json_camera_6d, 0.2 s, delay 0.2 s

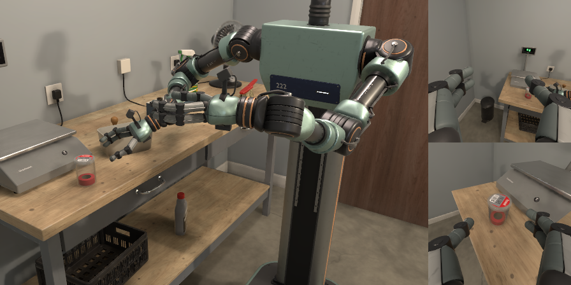R -339 21 1307, -83 53 -15, -44 -47 76, 90, tips 0 -54 145, 12 53 147, -12 53 147. L -92 -81 815, -96 -14 24, 28 -37 89, 89, tips 0 54 145, 12 -52 146, -12 -52 146. Camera 1535, 2 -92 -38
{"right": {"position": [-0.339, 0.021, 1.307], "rotation": [-0.336, -0.702, -0.627, -0.442, -0.470, 0.764], "gripper": 0.090, "thumb": [0.000, -0.054, 0.145], "index": [0.012, 0.053, 0.147], "middle": [-0.012, 0.053, 0.147]}, "left": {"position": [-0.092, -0.081, 0.815], "rotation": [0.036, -0.920, -0.389, 0.277, -0.365, 0.889], "gripper": 0.089, "thumb": [0.000, 0.054, 0.145], "index": [0.012, -0.052, 0.146], "middle": [-0.012, -0.052, 0.146]}}

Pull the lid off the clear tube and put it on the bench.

{"right": {"position": [-0.362, 0.034, 1.298], "rotation": [-0.337, -0.703, -0.627, -0.442, -0.470, 0.764], "gripper": 0.077, "thumb": [0.000, -0.048, 0.145], "index": [0.012, 0.045, 0.146], "middle": [-0.012, 0.045, 0.146]}, "left": {"position": [-0.092, -0.081, 0.815], "rotation": [0.036, -0.920, -0.389, 0.277, -0.365, 0.889], "gripper": 0.089, "thumb": [0.000, 0.055, 0.145], "index": [0.012, -0.053, 0.146], "middle": [-0.012, -0.053, 0.146]}}
